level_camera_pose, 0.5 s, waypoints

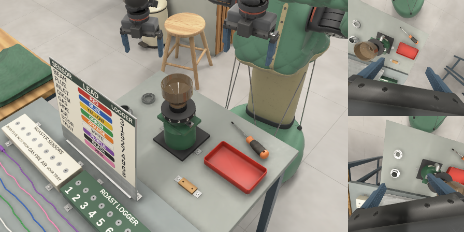R -140 690 965, 0 100 0, 96 0 -29, 110. L 163 557 746, 0 100 0, 83 0 -56, 110. Camera 989, -4 72 69, 100 5 0
R465672491500600500596500471110 L541639437500600500583500444110

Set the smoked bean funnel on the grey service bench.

R492663456500600500596500471110
